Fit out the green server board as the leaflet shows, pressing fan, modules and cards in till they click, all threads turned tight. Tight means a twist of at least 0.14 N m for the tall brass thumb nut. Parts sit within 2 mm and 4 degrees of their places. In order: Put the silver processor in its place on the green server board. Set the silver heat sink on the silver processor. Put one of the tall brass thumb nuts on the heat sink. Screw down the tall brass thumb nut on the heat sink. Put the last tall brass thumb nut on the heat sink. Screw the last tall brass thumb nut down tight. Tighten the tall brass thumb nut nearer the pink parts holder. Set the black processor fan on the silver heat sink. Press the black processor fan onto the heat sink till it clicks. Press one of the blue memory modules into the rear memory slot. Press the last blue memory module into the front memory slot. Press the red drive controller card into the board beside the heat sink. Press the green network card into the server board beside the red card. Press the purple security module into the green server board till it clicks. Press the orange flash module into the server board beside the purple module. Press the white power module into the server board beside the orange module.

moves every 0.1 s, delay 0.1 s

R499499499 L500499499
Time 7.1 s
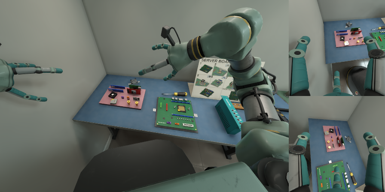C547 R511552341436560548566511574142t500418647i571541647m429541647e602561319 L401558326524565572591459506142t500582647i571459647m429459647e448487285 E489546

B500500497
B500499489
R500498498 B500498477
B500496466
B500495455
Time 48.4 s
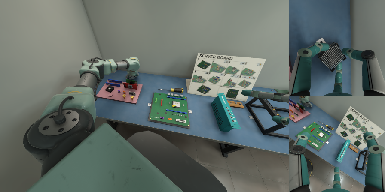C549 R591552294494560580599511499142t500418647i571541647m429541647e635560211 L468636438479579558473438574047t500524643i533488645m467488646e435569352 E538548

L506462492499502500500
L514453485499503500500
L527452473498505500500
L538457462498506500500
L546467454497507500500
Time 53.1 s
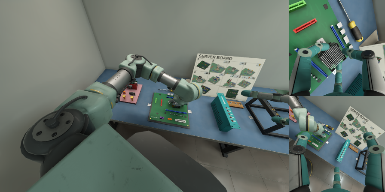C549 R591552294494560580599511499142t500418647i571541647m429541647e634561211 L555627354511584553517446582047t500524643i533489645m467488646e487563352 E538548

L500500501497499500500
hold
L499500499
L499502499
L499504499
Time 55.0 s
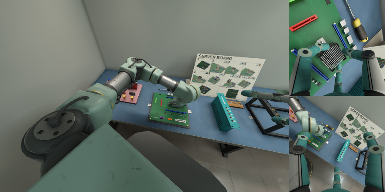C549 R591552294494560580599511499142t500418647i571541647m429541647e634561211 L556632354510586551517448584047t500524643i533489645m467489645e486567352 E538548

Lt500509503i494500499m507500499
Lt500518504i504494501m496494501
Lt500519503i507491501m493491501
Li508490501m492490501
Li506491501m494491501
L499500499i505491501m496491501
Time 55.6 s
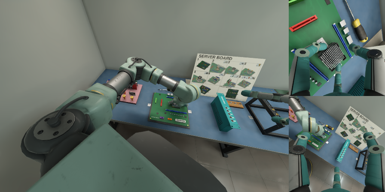C549 R591552294494560580599511499142t500418647i571541647m429541647e634561211 L556632354510586551517448584068t500544646i537483646m462483646e486567352 E538548

Li505490501m496491501
L499501498500500500500i504490501m496490501
Li504490501
Li504491501m495491501
L498499498
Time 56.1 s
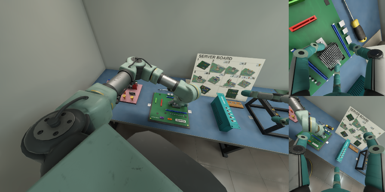C549 R591552294494560580599511499142t500418647i571541647m429541647e634561211 L556631355511585551517448584073t500545646i539478646m462478646e487567352 E538548

L498493499
L495485499500500499500i503493501
L491477500502499496500i501498500
L478473502504496490500t500492501i494507500m507507500
L460475505508493482500t500488500i492509499m508509499
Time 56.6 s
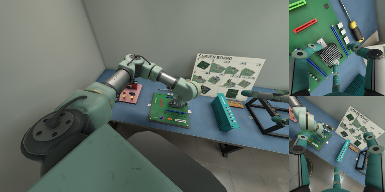C549 R591552294494560580599511499142t500418647i571541647m429541647e634561211 L554626354512585552515447583082t500545646i542472647m458471647e485564352 E538548

L442481507511489474500t500488500i491509499m508509499e430508512
L430487508512485468500t500487500i490507500m510508500e416521507
L425492508508481467500t500495500i490506500m510506500
L424495509502477470500t500495500i490506500m510506500
L424496509492474476500t500496499i497502499m503502499
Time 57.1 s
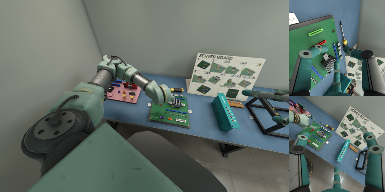C549 R591552294494560580599511499142t500418647i571541647m429541647e635560211 L530619358531568566477438575047t500529647i528484647m472484647e458566356 E538548

L425497510482471483500t500490497i492505497m508505497
L426497510475469488500t500499500i499501500m501501500
L426497511471467492500t500496499i492505498m509505498
L426497511469467495500t500504502i501500502m500500502
L427498512467468498500t500498499i496502499m504502499
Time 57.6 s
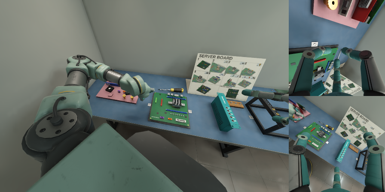C549 R591552294494560580599511499142t500418647i571541647m429541647e635560211 L499619363519580556434468568031t500523645i520488645m479488645e424563350 E538548

L431499511466470500500t500503501i503498501m497498501
L437500511466474502500i502499501
L445501509468480503500
L454503508473485503500m499499501
L463507505479490502500
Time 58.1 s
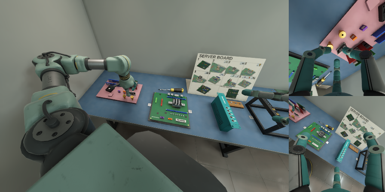C549 R591552294494560580599511499142t500418647i571541647m429541647e635560211 L471620367503598517411494546035t500525646i522487647m478487646e403556338 E538548

L473509503486493501500
L483509501491496501500
hold
hold
hold
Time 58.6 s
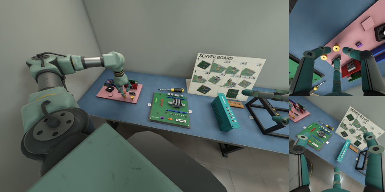C549 R591552294494560580599511499142t500418647i571541647m429541647e635560211 L462623368500600500408501539036t500526646i522487647m478487647e400556335 E538548

hold
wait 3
L501499498
hold
hold
hold
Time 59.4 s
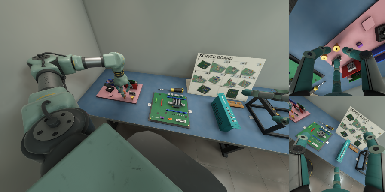C549 R591552294494560580599511499142t500418647i571541647m429541647e635560211 L462624367500600500408500539036t500526646i522487647m478487647e400556335 E538548

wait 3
L499505498
L499512498
L498517498
L499516498
L499513498
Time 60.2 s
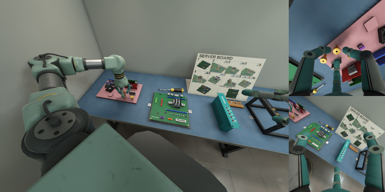C549 R591552294494560580599511499142t500418647i571541647m429541647e635560211 L462628367500600500408500539036t500526646i522487647m478487647e400557336 E538548

L500509499
L500506499
L500502499
hold
hold
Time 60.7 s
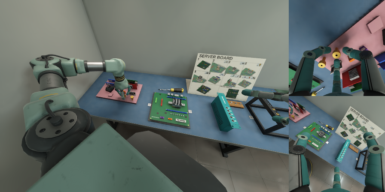C549 R591552294494560580599511499142t500418647i571541647m429541647e635560211 L462632367500600500408500539036t500526646i522487647m478487647e400558336 E538548

Lt500496500i496502500m504502500
Lt500495500m505503500
Li495503500
Lt500495500i495503500m505503500
Lt500495500i495503500m505503500
Lt500495500i495503500m505503500
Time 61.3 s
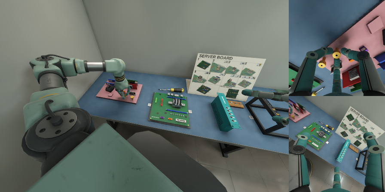C549 R591552294494560580599511499142t500418647i571541647m429541647e635560211 L462632367500600500408500539023t500519646i517490647m483490647e400558336 E538548

Lt500495500i495503500m505503500
Lt500498499i497502498m503502498
Lt500494497i491505495m509506495
Lt500489494i485509490m515509490
Lt500487493i483509490m517509490
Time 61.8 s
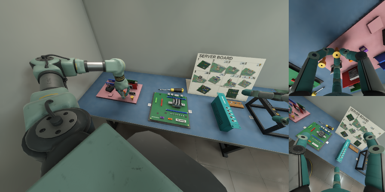C549 R591552294494560580599511499142t500418647i571541647m429541647e635560211 L462632367500600500408500539017t500516646i514492647m486492647e400558336 E538548

Lt500488494
hold
hold
L500491499
L501483499
L502474498502498500500
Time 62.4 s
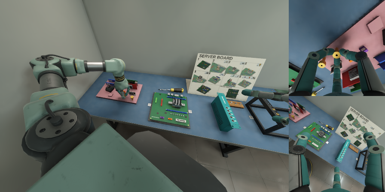C549 R591552294494560580599511499142t500418647i571541647m429541647e635560211 L462631367500600500408500539015t500515646i514492646m486493646e400558336 E538548

L507470497504496500500
L522471494511491498500
L540474491517485496500
L557482488522478491500e525498520
L566489486523472486500
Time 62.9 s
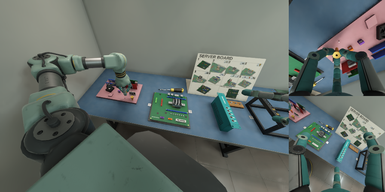C549 R591552294494560580599511499142t500418647i571541647m429541647e635560211 L468621366501599510405498531015t500515646i514492646m486493646e401556336 E538548

L571495485518466480500i484510490m516507491
L574497485512462476500
L575499485503459474500
L576499486495458474500
L576498488486458480500
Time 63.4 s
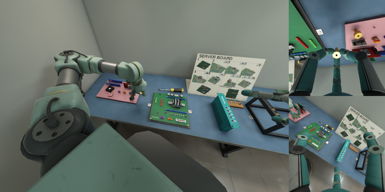C549 R591552294494560580599511499142t500418647i571541647m429541647e635561211 L497619362514592537403521485015t500515646i514493646m487492646e419558348 E538548

L576497489478459487500
L574498490473463496500
L570499490472467503500
L561501490476474508500
L551504491482481509500
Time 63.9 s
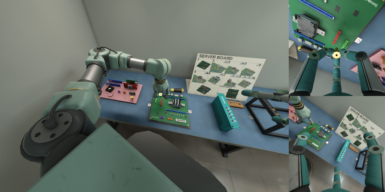C549 R591552294494560580599511499142t500418647i571541647m429541647e635560211 L528619357513598518432522430015t500515646i514493646m487492646e451557357 E538548

L537508493488487507500
L524511496493492505500
L512509498496496503500
L504505499
hold
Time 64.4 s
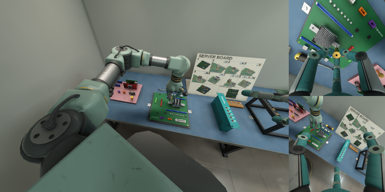C549 R591552294494560580599511499142t500418647i571541647m429541647e634560211 L543623354500600501446501416015t500515646i514493646m487492646e473556356 E538548

hold
hold
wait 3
L498499500
Li483509490m515507492
hold
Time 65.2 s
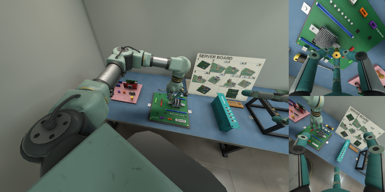C549 R591552294494560580599511499142t500418647i571541647m429541647e634560211 L544624354500600500446500416015t500515646i514493646m487492646e474556356 E538548

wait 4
L499499499500500499500
L498501499500500498500
hold
L498501500
L499500500500500499500
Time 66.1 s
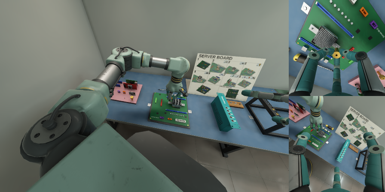C549 R591552294494560580599511499142t500418647i571541647m429541647e634560211 L543624354501600500446501416015t500515646i514492646m487492646e472557356 E538548

L499502500
L499504499
L499505499
L499505499
L499506499
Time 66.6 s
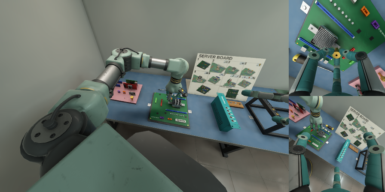C549 R591552294494560580599511499142t500418647i571541647m429541647e634560211 L543625355502600500447501416015t500515646i514492646m487492646e472558356 E538548

L499507499
L499498499
hold
hold
L499499499
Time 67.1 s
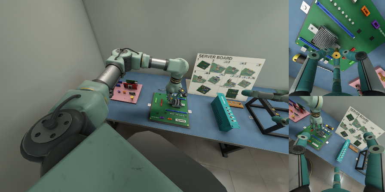C549 R591552294494560580599511499142t500418647i571541647m429541647e634561211 L543626355502600500447501416015t500515645i514492646m487492646e472558356 E538548

hold
hold
L499498499
L499496499
L499495499
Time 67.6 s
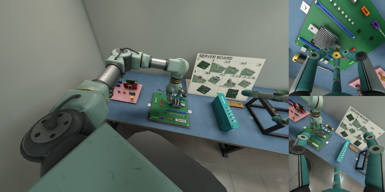C549 R591552294494560580599511499142t500418647i571541647m429541647e634560211 L543625355502600500446501416015t500515646i514492646m487492646e472558356 E538548

L499494499
hold
hold
hold
hold
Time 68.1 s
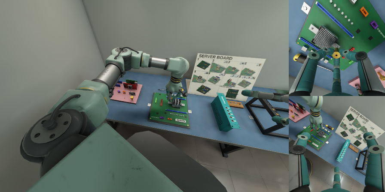C549 R591552294494560580599511499142t500418647i571541647m429541647e634560211 L543624355502600500446501416015t500515646i514492646m487492646e472557356 E538548

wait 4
L499500498501500500500
hold
L499500498501500499500
L499500499
L498502499
L498504499
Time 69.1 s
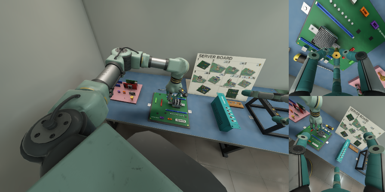C549 R591552294494560580599511499142t500418647i571541647m429541647e634560211 L543625354503600501446502416015t500515646i514492646m487492646e472558356 E538548

L499505499t501489495i482509490m515506493
L499505500
L499504500
L499503500
hold
